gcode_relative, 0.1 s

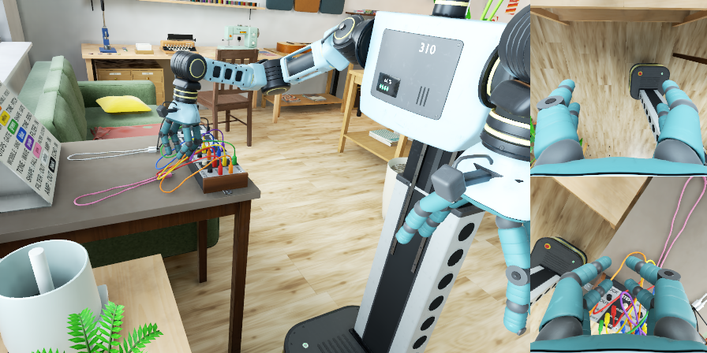R 508 -339 144, 15 6 -99, 59 -81 4, 17, tips 19 -17 131, 19 17 131, -19 16 131, -19 -17 131. L 369 362 291, 0 0 -100, 0 -100 0, 112, tips 19 66 131, 19 -66 131, -19 -66 131, -19 66 131. Base. Camera 698 518 525, -42 -79 -46, -90 43 8

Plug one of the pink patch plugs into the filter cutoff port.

T1 G91 G1 X1.7 Y0.2 Z-4.2 A0.0 B0.0 C0.0 S17.3
